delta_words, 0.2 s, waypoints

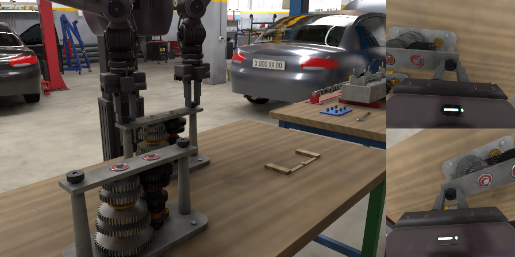R -185 245 930, 0 100 0, 88 0 48, 27. L -4 244 1103, 0 100 0, 73 0 69, 27. Base. Camera 439, 0 29 96, 100 1 0

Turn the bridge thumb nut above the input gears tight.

R down 1 near 1 cw 10 close 27 L right 1 up 1 away 1 cw 10 close 27 B500500500
